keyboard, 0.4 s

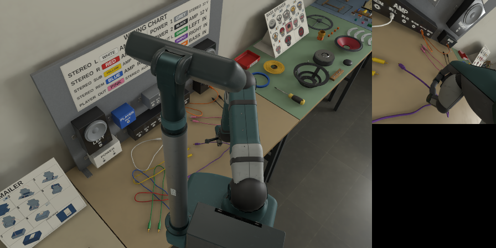R 158 1251 927, 0 100 -1, -1 1 100, 0, tips 17 35 106, 20 47 107, 6 45 64. Base. Camera 1326, 0 77 64, 100 0 0

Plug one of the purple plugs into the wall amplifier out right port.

> d40 f48 s15 e5 thumb 0 -2 2 index 0 1 1 middle 0 -1 2
